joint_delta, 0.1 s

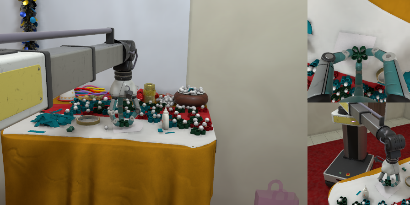R joints -39 191 223 0 -90 -90, 716 534 797, 0 0 -100, -62 78 0, 35, tips 0 -24 146, 23 14 146, -22 13 146. Torso joints 560. Camera 112 -353 1142, 62 74 -25, 77 -64 2

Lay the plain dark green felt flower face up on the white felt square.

R501501501500500499485t500502499i499498499m502499499
